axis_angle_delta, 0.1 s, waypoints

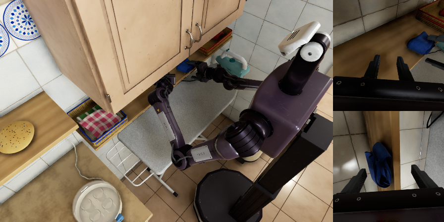R 594 -162 1143, 91 0 -41, -41 0 -91, 96. L 632 30 1221, 60 -62 -50, -72 -70 0, 35. Base. Camera -4 674 2140, 41 -42 -81, -73 -68 -2

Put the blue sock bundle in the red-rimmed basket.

right position: 1.4 -0.1 -0.5; rotation: 0.09 0.81 0.57 3.7; gripper: 8.5
left position: 0.0 0.0 0.0; rotation: 0.43 -0.03 -0.90 0.3
base: 0.0 0.0 0.0
